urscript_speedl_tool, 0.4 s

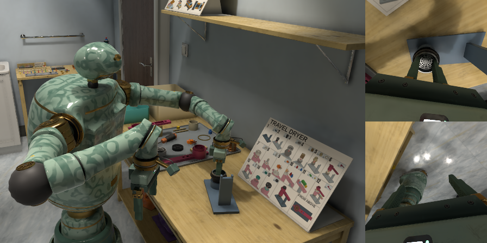R -85 575 790, 0 100 0, -23 0 -97, 110. L 174 713 1204, -1 100 -1, -22 -1 -98, 30. Base. Camera 792, 1 38 93, 100 -3 0

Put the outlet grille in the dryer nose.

speedl(in_tool([0.000, 0.000, 0.000, 0.00, 0.00, 0.00]), a=5) # right
rq_move(0) # right
speedl(in_tool([0.000, 0.002, 0.002, 0.00, 0.01, 0.00]), a=5) # left
rq_move(208) # left
set_base([0.000, 0.000, 0.000])
